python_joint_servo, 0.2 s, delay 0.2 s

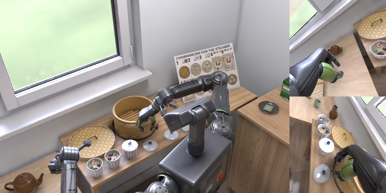R joints 113 61 -102 127 87 -56 29, 407 -148 133, -1 1 -100, 75 66 0, 31, tips 15 24 125, 24 70 126, 6 70 126, -10 40 66, -22 39 59. L joints 115 75 -93 115 81 -77 41, 460 329 191, 0 0 -100, -100 1 0, 7, tips 15 -31 124, 15 -62 126, 7 -44 74, -10 -40 66, -21 -39 59. Torso joints 308. Base. Camera -427 759 1263, 54 -59 -60, -76 -65 -5
right.servo_j([1.980, 1.064, -1.786, 2.224, 1.524, -0.984, 0.513])
right.gripper.move(0.031)
right.move_thumb(0.015, 0.024, 0.125)
right.move_index(0.024, 0.070, 0.126)
right.move_middle(0.006, 0.070, 0.126)
right.move_ring(-0.010, 0.040, 0.066)
right.move_little(-0.022, 0.039, 0.059)
left.servo_j([2.002, 1.304, -1.629, 2.010, 1.409, -1.352, 0.721])
left.gripper.move(0.007)
left.move_thumb(0.015, -0.031, 0.124)
left.move_index(0.015, -0.062, 0.126)
left.move_middle(0.007, -0.044, 0.074)
left.move_ring(-0.010, -0.040, 0.066)
left.move_little(-0.021, -0.039, 0.059)
torso.move(0.308)
base.move(0.000, 0.000, 0.000)

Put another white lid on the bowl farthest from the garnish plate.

right.servo_j([1.878, 1.274, -1.696, 2.045, 2.054, -1.116, -0.543])
right.move_little(-0.021, 0.039, 0.059)
left.move_index(0.015, -0.062, 0.125)
left.move_ring(-0.010, -0.040, 0.065)
left.move_little(-0.022, -0.039, 0.059)
